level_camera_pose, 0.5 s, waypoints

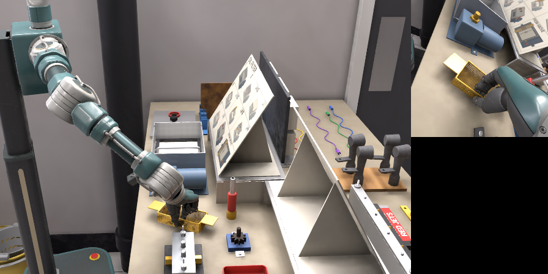R -70 795 1067, 0 100 -1, 35 1 94, 0, tips 15 40 124, 24 54 125, 6 53 126, -10 40 63, -21 39 57. Base. Camera 810, 0 44 90, 100 -1 0
R482699517500600499535501594000t500500500i500500500m500500500r500500500l500500500 B500500500

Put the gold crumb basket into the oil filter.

R482680518500600499535501594000t501514495i499494498m499492496r500500496l500500496
